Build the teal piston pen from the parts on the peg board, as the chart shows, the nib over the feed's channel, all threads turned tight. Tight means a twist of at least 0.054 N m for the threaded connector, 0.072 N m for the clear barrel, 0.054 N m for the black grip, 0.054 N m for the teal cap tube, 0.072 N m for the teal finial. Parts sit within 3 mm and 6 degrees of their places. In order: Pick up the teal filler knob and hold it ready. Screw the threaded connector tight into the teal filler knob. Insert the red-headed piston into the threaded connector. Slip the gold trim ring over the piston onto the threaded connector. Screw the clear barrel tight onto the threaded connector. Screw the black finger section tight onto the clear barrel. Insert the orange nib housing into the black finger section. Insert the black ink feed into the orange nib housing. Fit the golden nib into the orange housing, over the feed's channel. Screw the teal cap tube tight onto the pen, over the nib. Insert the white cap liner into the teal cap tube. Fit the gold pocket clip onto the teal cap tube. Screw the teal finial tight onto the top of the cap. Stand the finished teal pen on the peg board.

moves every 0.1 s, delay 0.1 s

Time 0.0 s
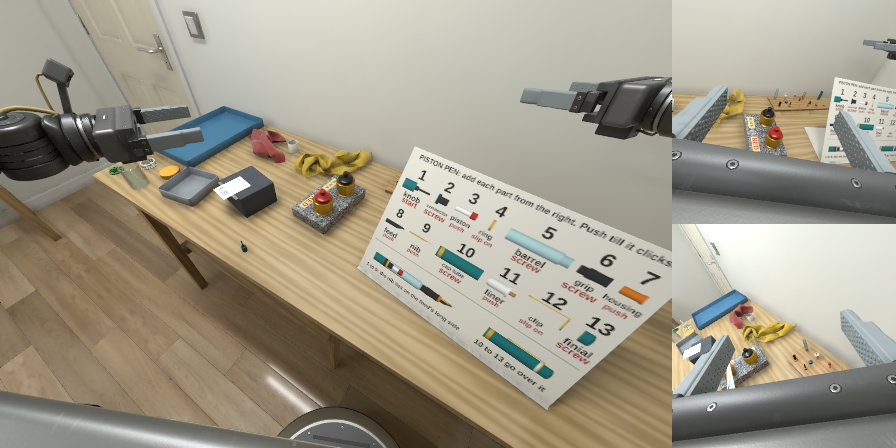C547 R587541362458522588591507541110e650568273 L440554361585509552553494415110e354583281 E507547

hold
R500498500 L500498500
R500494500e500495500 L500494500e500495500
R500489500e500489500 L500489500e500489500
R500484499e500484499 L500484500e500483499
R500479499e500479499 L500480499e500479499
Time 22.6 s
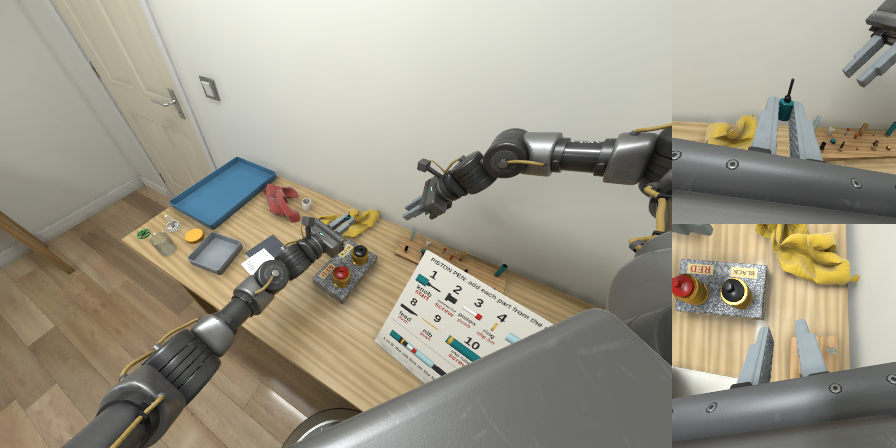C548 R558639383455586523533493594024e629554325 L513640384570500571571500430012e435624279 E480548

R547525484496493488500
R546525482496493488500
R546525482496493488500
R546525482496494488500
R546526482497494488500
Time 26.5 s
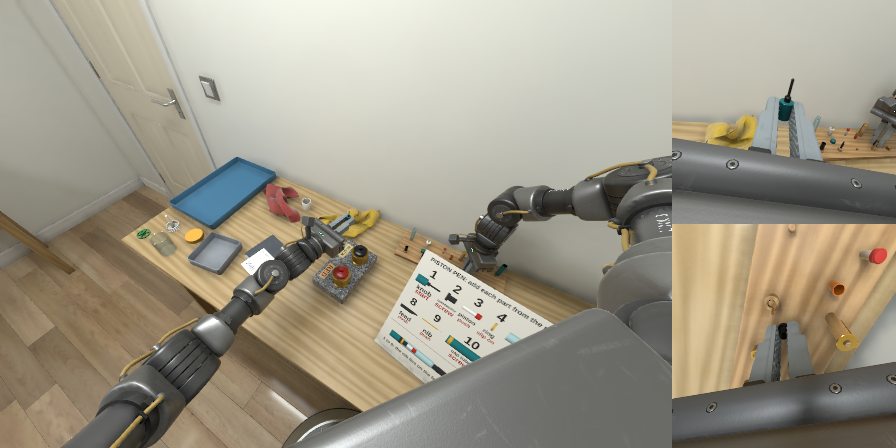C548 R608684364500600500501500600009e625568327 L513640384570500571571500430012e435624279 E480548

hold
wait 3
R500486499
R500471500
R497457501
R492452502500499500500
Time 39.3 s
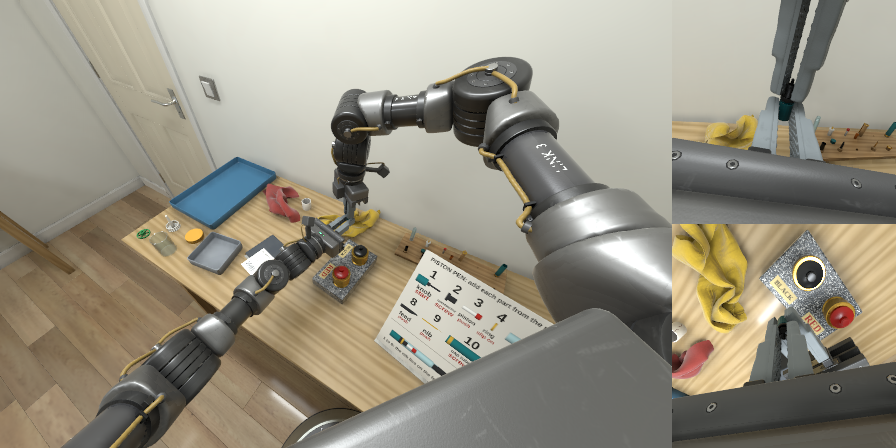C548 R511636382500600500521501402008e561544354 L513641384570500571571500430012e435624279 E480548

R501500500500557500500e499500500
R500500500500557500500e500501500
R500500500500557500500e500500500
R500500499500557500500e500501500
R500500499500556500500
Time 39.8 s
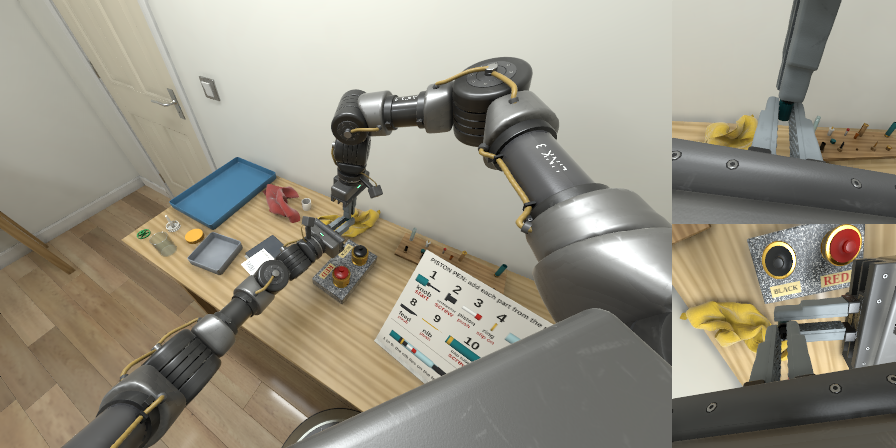C548 R511636382500600501425500434008e561545354 L513640384570500571571500430012e435624279 E480548

R500500499500556500500e499501500
R500500500500553500500
R500500500500533500500
R500500500500512500500
hold
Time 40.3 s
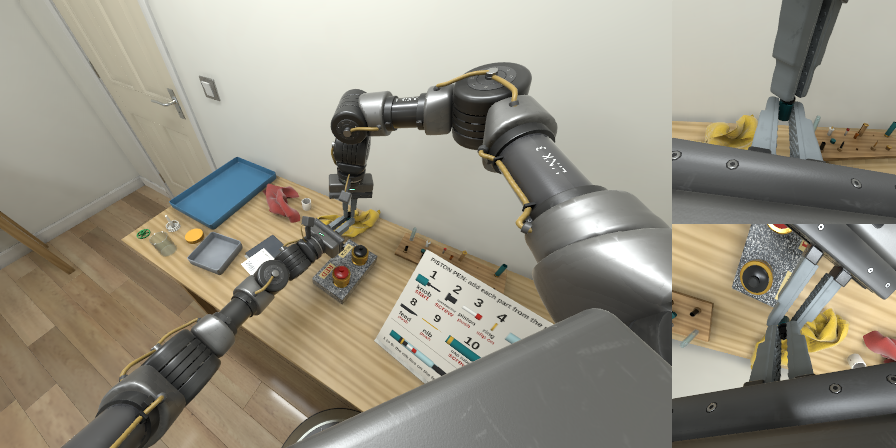C548 R511636382500600501400500499008e561546354 L513640384570500571571500430012e435624279 E480548

hold
R500500499500500500510
R500500499500500500509
hold
R500500500
R500500500500496499500
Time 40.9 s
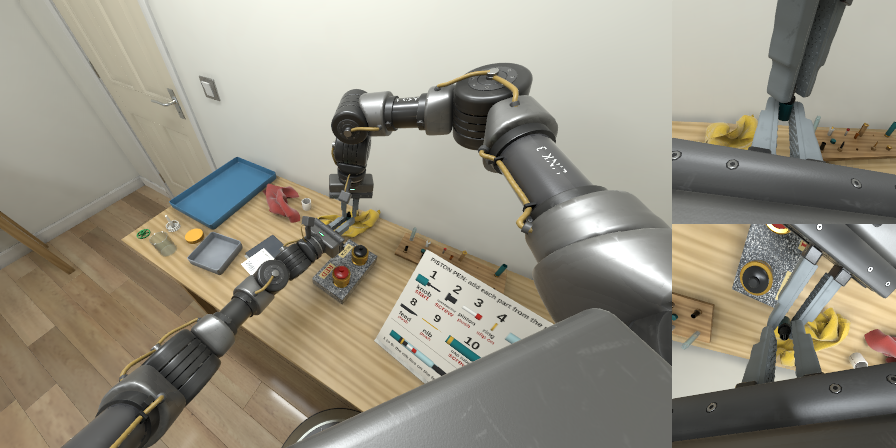C548 R511636382500600501400500499017e561546354 L513640384570500571571500430012e435624279 E480548

R500500500500477499500e496491499
R500499500500456500500
R500499500500445500500
R499499500500443500500
R500500499500443500500e495486498
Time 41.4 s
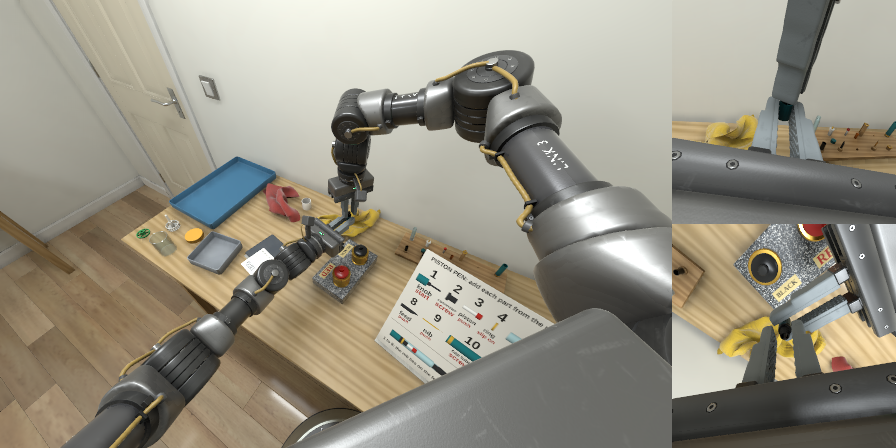C548 R511635382500600501415501448017e560542354 L513640384570500571571500430012e435624279 E480548

R500500500500444499500
R500500500500444499500
R499500500500443500500e499495499
R500500499500443500500e502500500
R501499500500443499500
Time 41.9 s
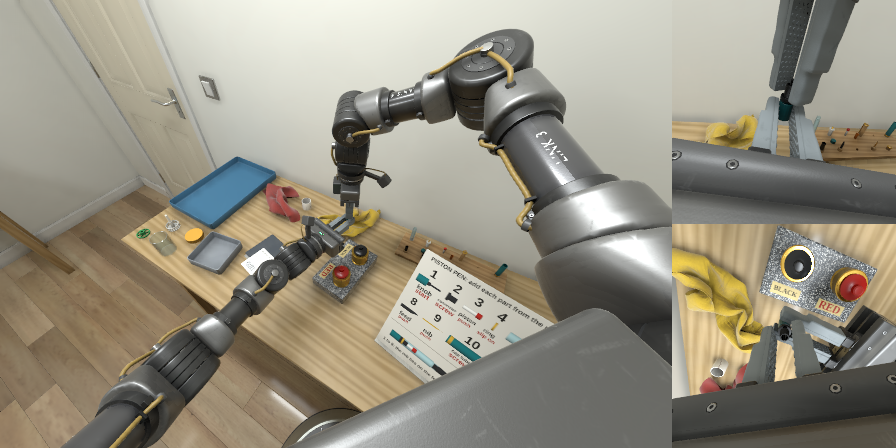C548 R511635382500600501513501401017e558537353 L513640384570500571571500430012e435624279 E480548

R500500500500444499500e499503501
R499499500500444500500
R500500500500444500500e501500500
R500500499500443499500e499498499
R500500499500443499500e499501500
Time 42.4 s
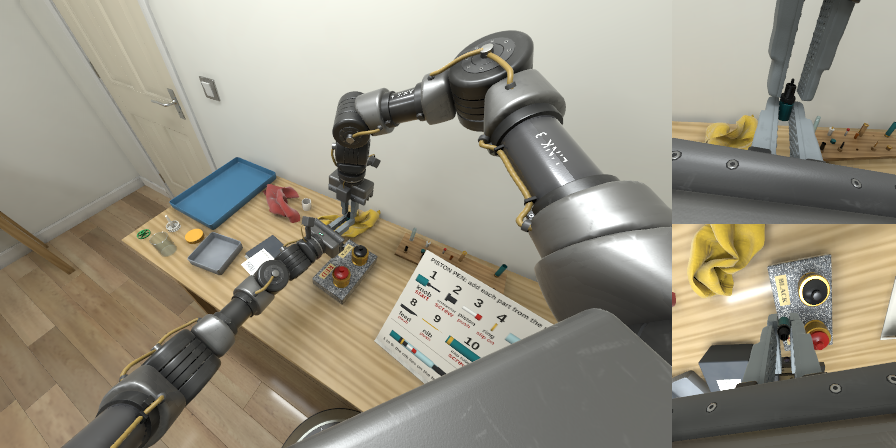C548 R511636382500600501588500452017e558537353 L513640384570500571571500430012e435624279 E480548

R500499500500444500500e502500500
R500500500500444500500e500499500
R500500500500443500500e500503501
R500500500500444499500
R500500500500443499500e500501500
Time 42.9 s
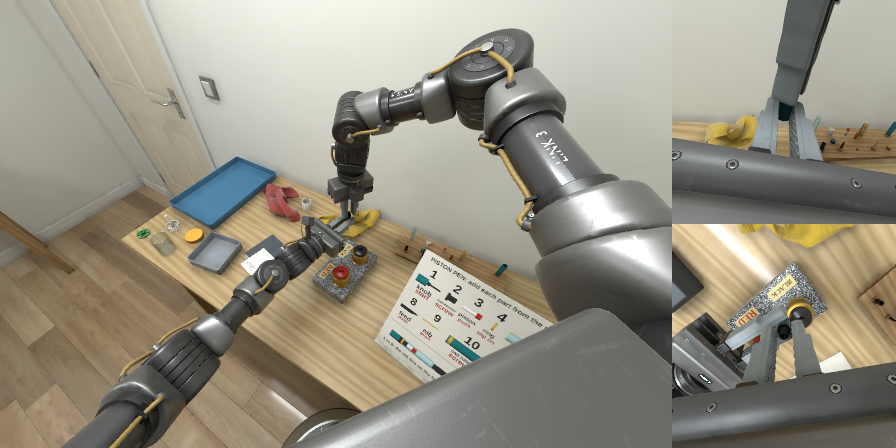C548 R511636382500600501585499552017e558537353 L513640384570500571571500430012e435624279 E480548

R499499500499443500500
R500500500499448500500e501500500
R500499500500466500500
hold
R500500500500498500500
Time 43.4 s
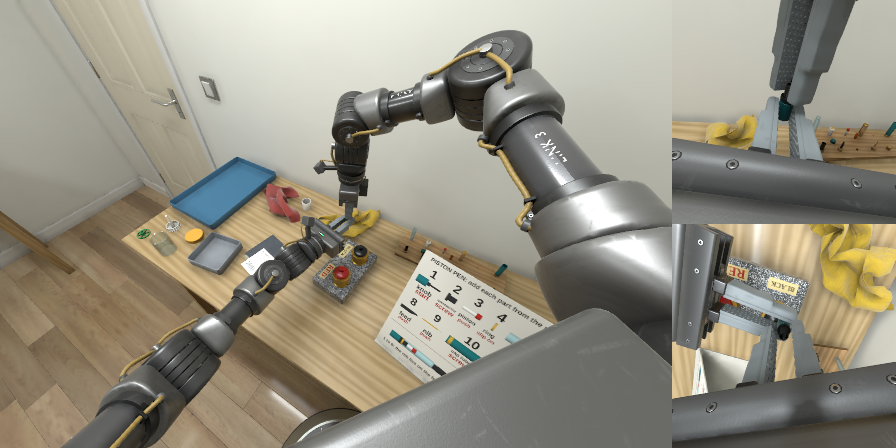C548 R511636382500600501510499600017e557537353 L513640384570500571571500430012e435624279 E480548

R500500500500500500483
hold
hold
hold
hold
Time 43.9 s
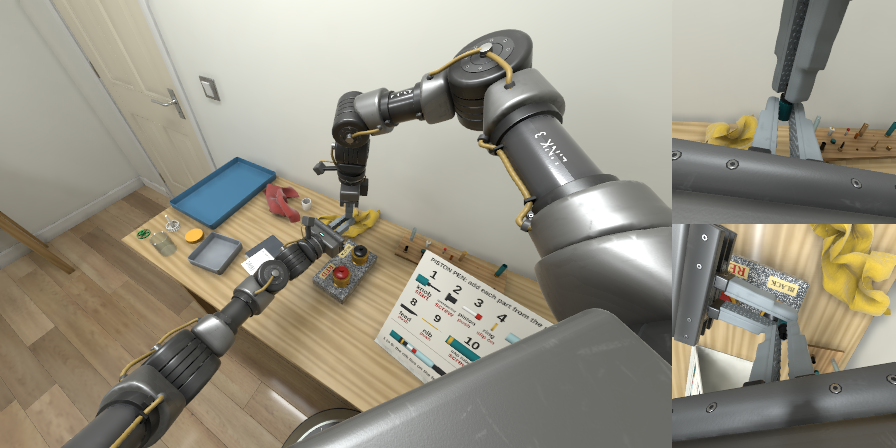C548 R511636382500600500509500600008e557537353 L513640384570500571571500430012e435624279 E480548

hold
R500500500500504500500
R500500500500523500500
R500500500500544500500
R500500500500554500500
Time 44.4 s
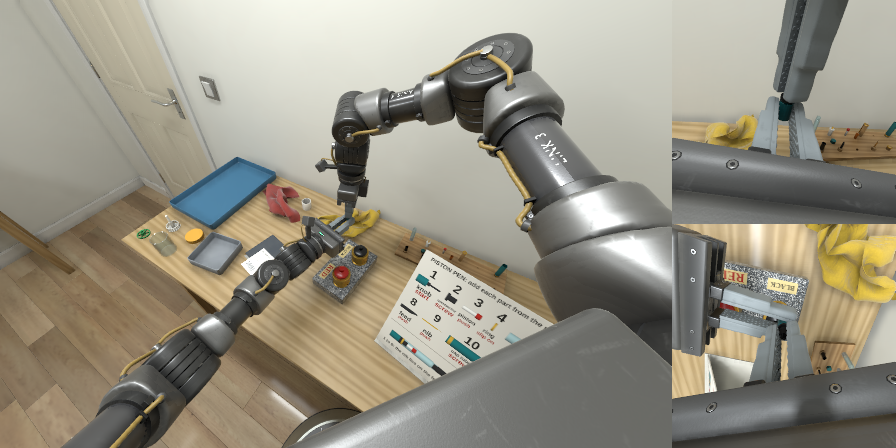C548 R511636382500600500532500595008e558538353 L513640384570500571571500430012e435624279 E480548

R500500500501556500500
R500500500501557500500
R500500500500557500500e504509501
R500500500500557500500e501502500
R500500500501557500500
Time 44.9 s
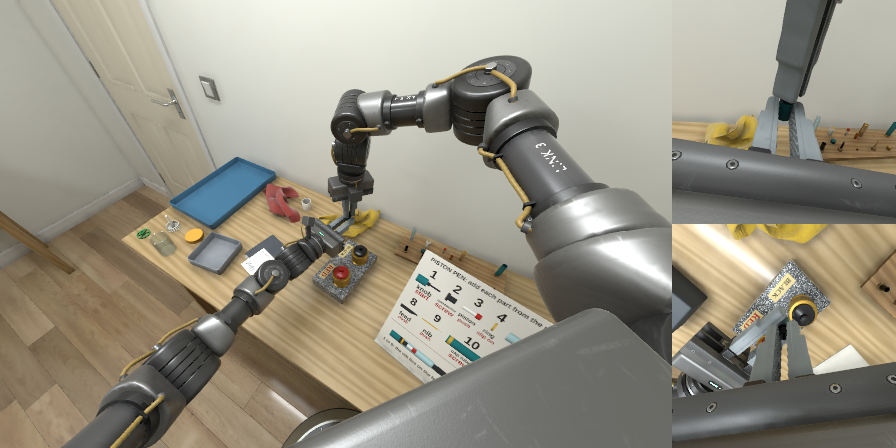C548 R511635382500600500600500510008e560544354 L513640384570500571571500430012e435624279 E480548

R500500500501556500500e500500500
R500500500500557500500e499499500
R500500500500557500500e499498500
R500500500500557500500e500500500
R501500500500557500500e501500500
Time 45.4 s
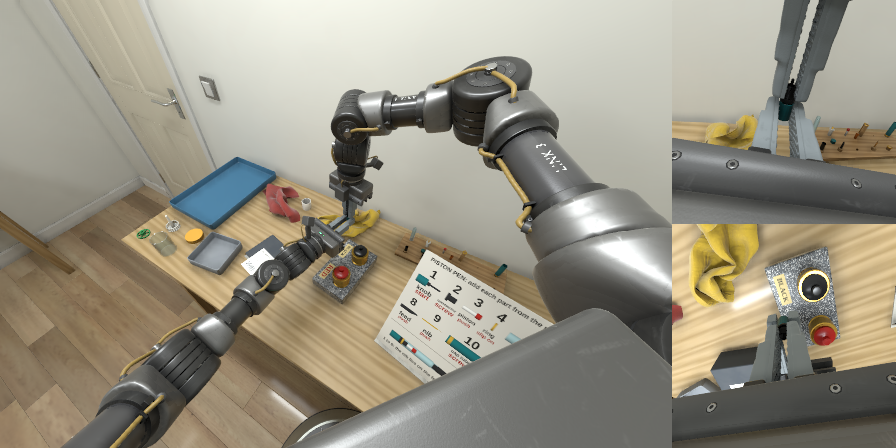C548 R511636382500600500558500419008e560544354 L513640384570500571571500430012e435624279 E480548

R500500500500556500500e500499500
R500500500500557500500e499500500
R500500500500557500500e499500500
R500500500500557500500e499501500
R500500500500556500500e500500500
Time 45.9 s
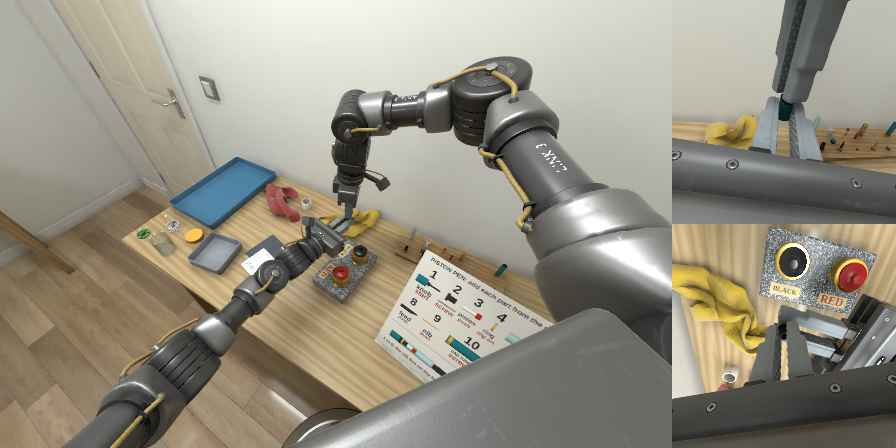C548 R511636382500600500469500405008e561544354 L513640384570500571571500430012e435624279 E480548

R500500499500557500500e499500500
R501500499500557500500
R500500499500557500500e499502500
R500501500500553500500
R500500500500534500500
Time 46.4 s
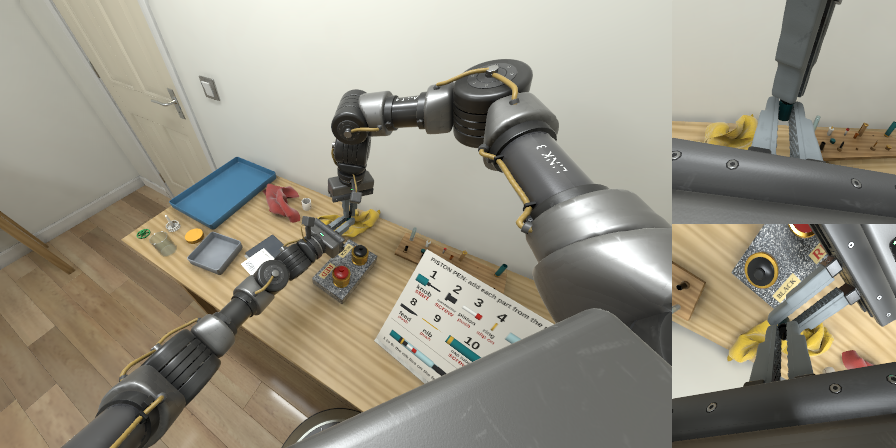C548 R511635382500600501401500487008e561545354 L513640384570500571571500430012e435624279 E480548

hold
hold
R501500500500500499500
hold
R500500500
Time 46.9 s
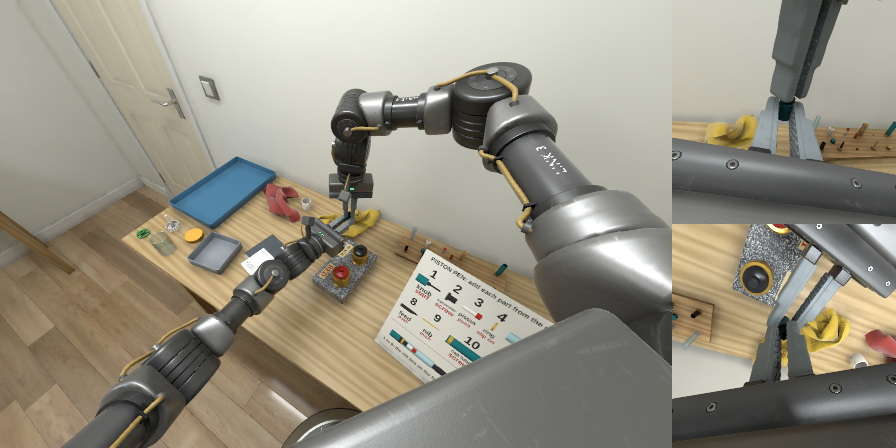C548 R511636382500600501400500499008e561546354 L513640384570500571571500430012e435624279 E480548

R500500500500500500510
R500500500500500500509
hold
hold
R500500499500496500500
